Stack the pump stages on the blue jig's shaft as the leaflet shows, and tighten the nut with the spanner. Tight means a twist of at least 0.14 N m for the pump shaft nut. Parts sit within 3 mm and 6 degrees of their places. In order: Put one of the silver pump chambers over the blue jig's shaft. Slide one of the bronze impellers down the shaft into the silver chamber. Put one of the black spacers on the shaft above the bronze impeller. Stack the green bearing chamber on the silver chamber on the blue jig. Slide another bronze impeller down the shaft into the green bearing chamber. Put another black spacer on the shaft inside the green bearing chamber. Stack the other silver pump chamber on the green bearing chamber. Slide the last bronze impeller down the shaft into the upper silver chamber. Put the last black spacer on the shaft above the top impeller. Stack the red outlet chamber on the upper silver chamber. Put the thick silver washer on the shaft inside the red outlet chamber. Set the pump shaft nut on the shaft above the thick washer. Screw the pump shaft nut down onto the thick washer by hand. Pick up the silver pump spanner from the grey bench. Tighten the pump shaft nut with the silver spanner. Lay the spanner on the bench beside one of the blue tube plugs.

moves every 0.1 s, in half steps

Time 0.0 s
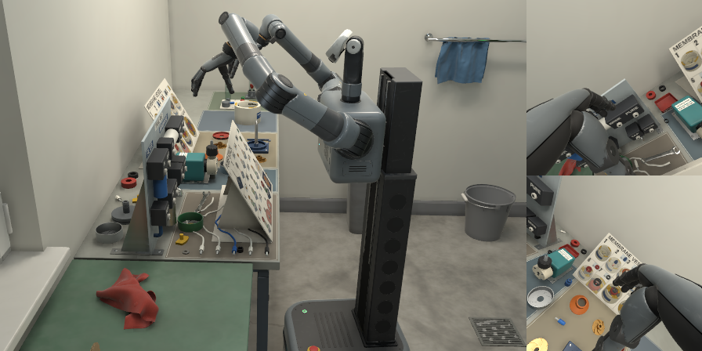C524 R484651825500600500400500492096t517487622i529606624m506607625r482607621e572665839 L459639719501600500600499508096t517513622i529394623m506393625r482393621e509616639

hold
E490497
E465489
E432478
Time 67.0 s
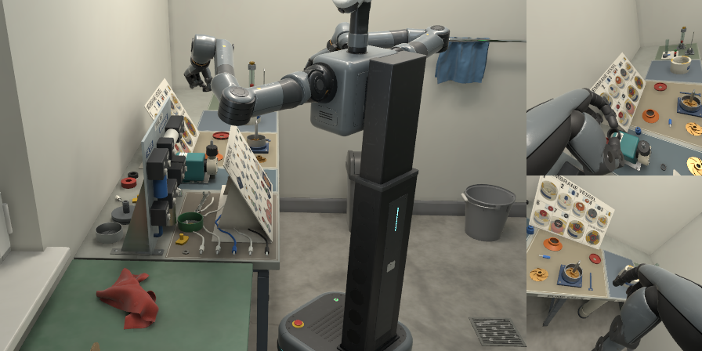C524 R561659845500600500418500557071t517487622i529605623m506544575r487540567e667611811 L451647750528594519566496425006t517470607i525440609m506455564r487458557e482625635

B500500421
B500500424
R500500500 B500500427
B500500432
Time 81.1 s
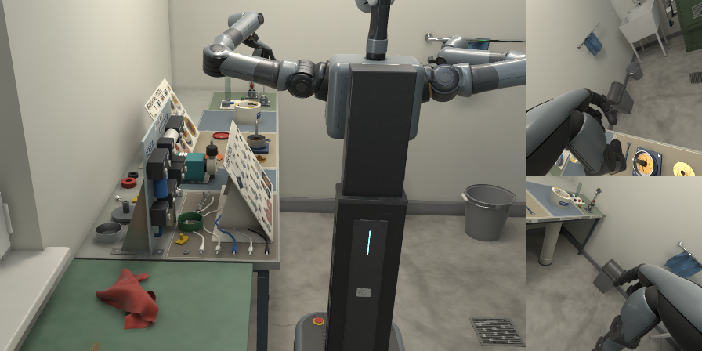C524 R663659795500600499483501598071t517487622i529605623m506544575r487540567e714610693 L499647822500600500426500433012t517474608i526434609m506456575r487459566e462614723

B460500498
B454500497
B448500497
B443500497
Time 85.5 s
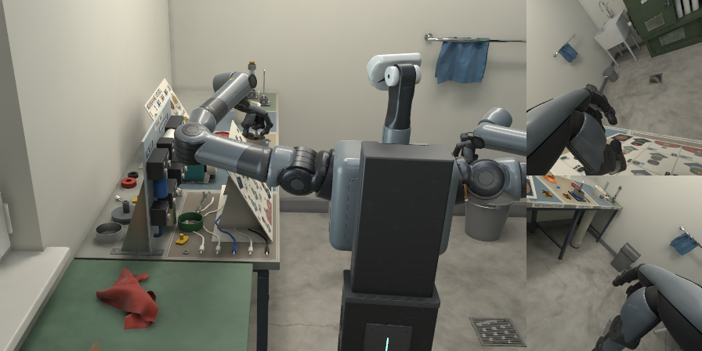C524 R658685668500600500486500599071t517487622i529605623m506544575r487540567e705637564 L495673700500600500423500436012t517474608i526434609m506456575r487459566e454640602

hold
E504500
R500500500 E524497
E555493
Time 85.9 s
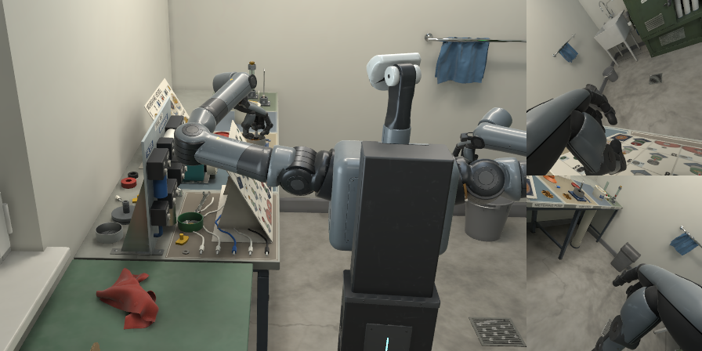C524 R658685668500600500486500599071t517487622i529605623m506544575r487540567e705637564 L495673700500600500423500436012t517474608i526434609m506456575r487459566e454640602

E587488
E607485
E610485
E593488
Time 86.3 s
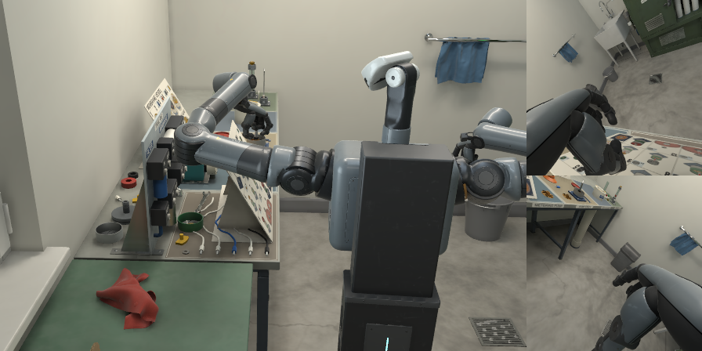C524 R658685668500600500486500599071t517487622i529605623m506544575r487540567e705637564 L495673700500600500423500436012t517474608i526434609m506456575r487459566e454640602

E560492
hold
hold
hold
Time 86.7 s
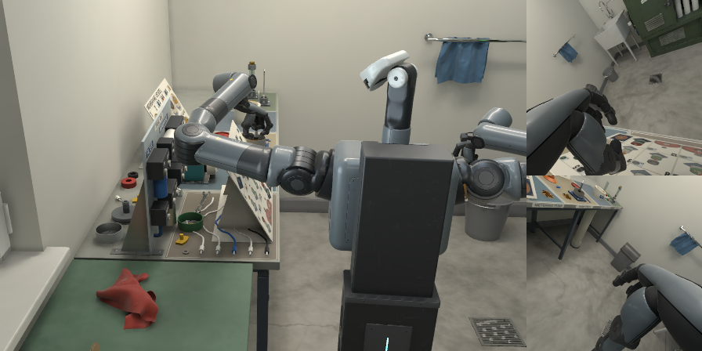C524 R658685668500600500486500599071t517487622i529605623m506544575r487540567e705637564 L495673700500600500423500436012t517474608i526434609m506456575r487459566e454640602

hold
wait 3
Le499522508
Le498550514
L500500500e499566516
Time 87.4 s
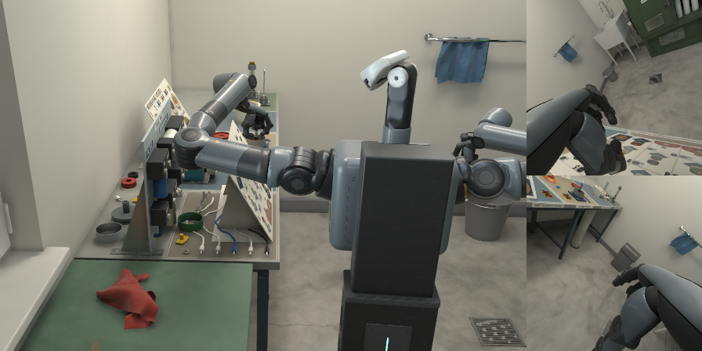C524 R658685668500600500486500599071t517487622i529605623m506544575r487540567e705636564 L495673700500600500423500436012t517474608i526434609m506456575r487459566e454645603

Le506570521
Le510568523
Le515566526
Le515554523
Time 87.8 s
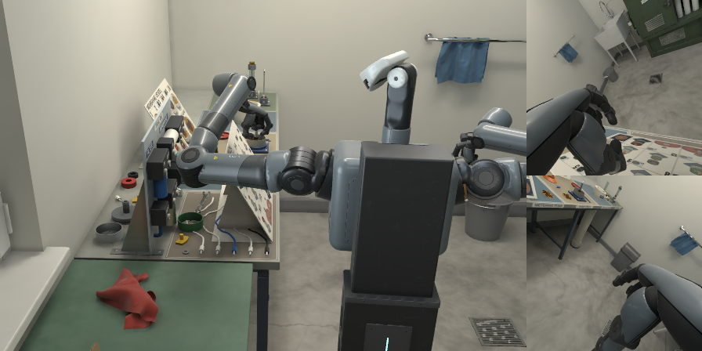C524 R658685668500600500486500599071t517487622i529605623m506544575r487540567e705637564 L495673700500600500423501436012t517474608i526434609m506456575r487459566e456660608

hold
hold
hold
L500484497t500502500i500498500
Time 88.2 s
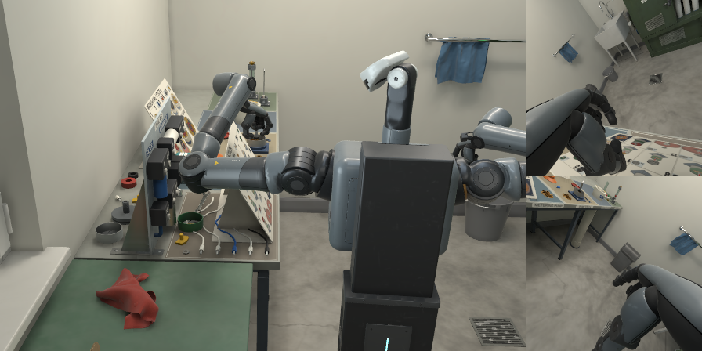C524 R658685668500600500486500599071t517487622i529605623m506544575r487540567e705637564 L495673700500600500423500436012t517474608i526434609m506456575r487459566e457664609

L499464496501498502500t500507500i501492500
L498436497t500511502i501487501
L500410497504496502500t500516509i501483509
L500388497505494504500t500516514i501485515
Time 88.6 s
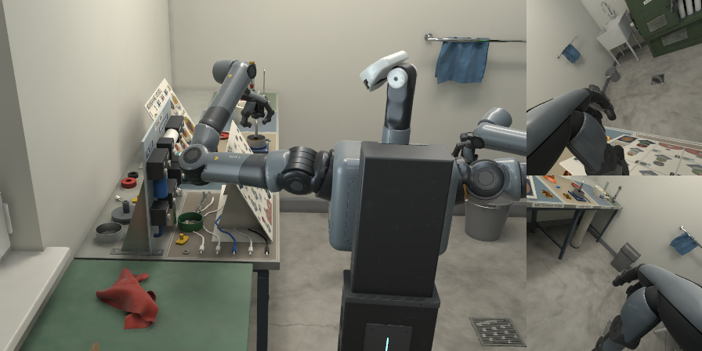C524 R658685668500600500486500599071t517487622i529605623m506544575r487540567e705637564 L495660700499600502424501434029t517484611i527422612m506456575r487459566e457658612

L499378496506492505500t500518513i501484513
L492376486508492504500t500517507i501483506
L479382473509492506500t500513502i501490502
L458404449509492505500i501493500
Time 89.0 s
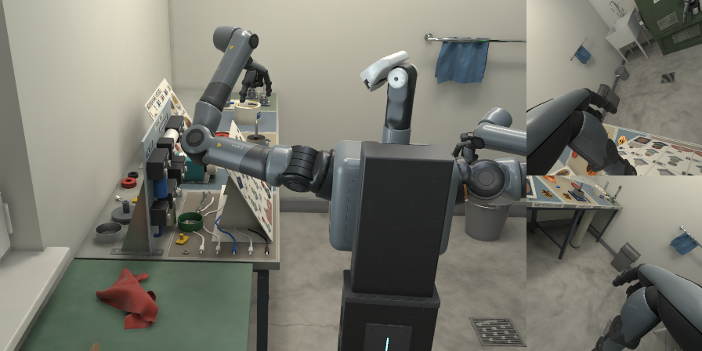C524 R658685668500600500486500599071t517487622i529605623m506544575r487540567e705637564 L492633697495600507429501430061t517506624i528400625m506456575r487459566e458645615

L440430428509492505500t500504499
L424460414508490507500
L417484408509490508500e478530439
L415500406507490510500e480538437
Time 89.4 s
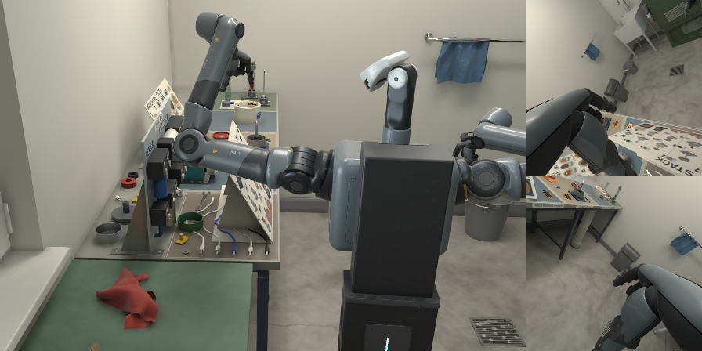C524 R658685668500600500486500599071t517487622i529605623m506544575r487540567e705637564 L479623682490599513433503426066t517509623i529398625m506456575r487459566e454646604

L417502405507490510500e483538435
Re500502500 L415504406507490510500e488532431
L412504409507490510500e490522427
L404502415507490510500e493514425
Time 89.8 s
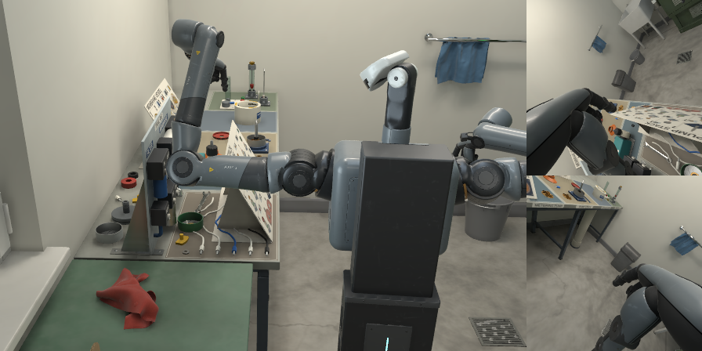C524 R658685668500600500486500599071t517487622i529605623m506544575r487540567e705637564 L458623659482596520439505421066t517510623i529398625m506456575r487459566e451654590

L396502424504490509500e496508430
L390502436504490509500e499496430
L384504448504490509500e502486430
L380502458504490509500e503470438
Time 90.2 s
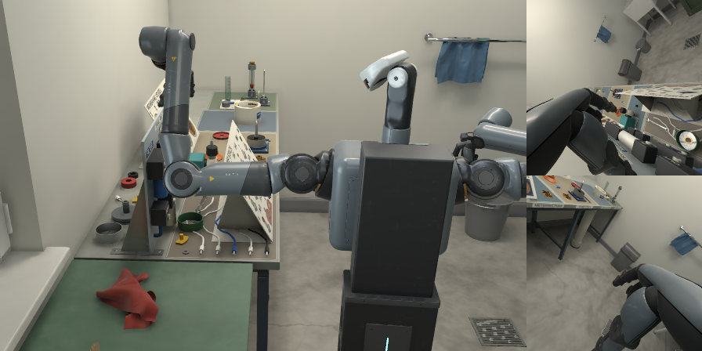C524 R658685668500600500486500599071t517487622i529605623m506544575r487540567e705636564 L435623645475594523444506417066t517510623i529398625m506456575r487459566e451653575

L376500467506490508500e501470462
L374502473506492508500e501470494
L373502476503494508500e500464513
L372506477502494506500e501456524
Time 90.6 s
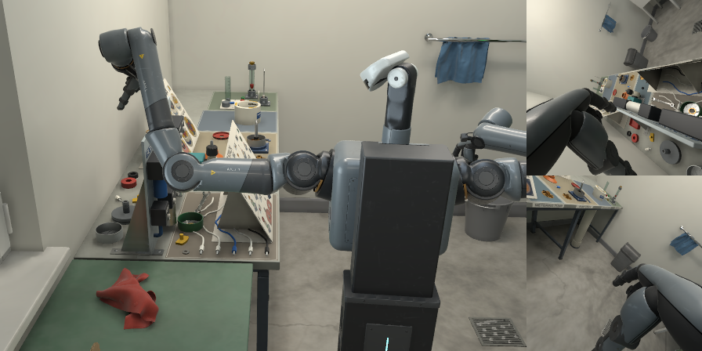C524 R658685668500600500486500599071t517487622i529605623m506544575r487540567e705637564 L408623638469592526448507415066t517510623i529398625m506456575r487459566e452646572

L375512478502496506500e505446529
L387534478
L401556480
L426580486
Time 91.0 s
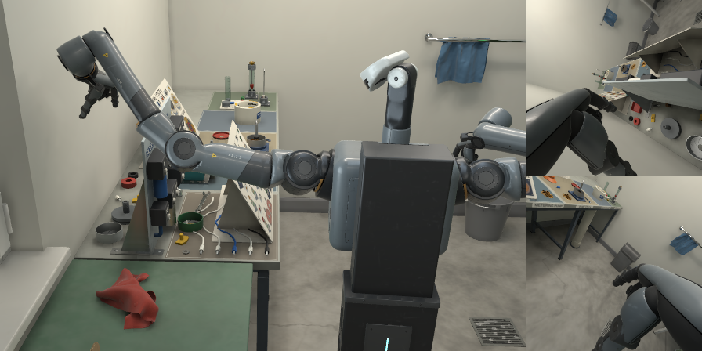C524 R658685668500600500486500599071t517487622i529605623m506544575r487540567e705637564 L386627634468591527449507414066t517510623i529398625m506456575r487459566e453635579

L453596491
L474604495
L490606497e495576454
L499608498e502576453
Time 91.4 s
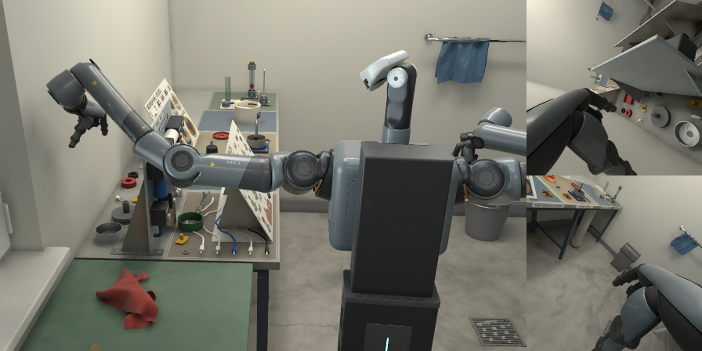C524 R658685668500600500486500599071t517487622i529605623m506544575r487540567e705637564 L377651632467591526450506414066t517510623i529398625m506456575r487459566e451646573

L500608500e505570464
L500606500
L501606502
L500608500
